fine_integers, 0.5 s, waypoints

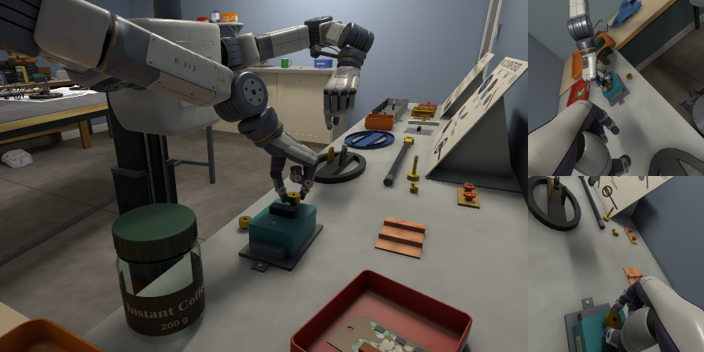R 470 -157 81, 0 0 -100, 71 70 0, 10, tips 14 29 124, 17 64 125, 7 45 63, -10 43 56, -22 41 51. L 459 117 173, 0 0 -100, 0 100 0, 21, tips 15 -22 124, 15 -72 125, 7 -43 74, -10 -41 66, -21 -39 60. Camera 708 -724 354, -44 82 -35, 88 47 -1
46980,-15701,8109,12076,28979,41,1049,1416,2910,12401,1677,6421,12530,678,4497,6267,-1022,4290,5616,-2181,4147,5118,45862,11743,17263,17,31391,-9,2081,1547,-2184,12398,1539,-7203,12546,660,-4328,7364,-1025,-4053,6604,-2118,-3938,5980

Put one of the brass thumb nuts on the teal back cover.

46981,-15695,8109,23926,20399,-4,0,1919,5070,11698,1897,4388,11814,678,4501,6261,-1058,4245,5571,-2106,4057,5181,45857,11748,17309,13,31390,-20,2193,1563,-2122,12408,1537,-7195,12543,657,-4331,7377,-1037,-4072,6544,-2077,-3943,5988
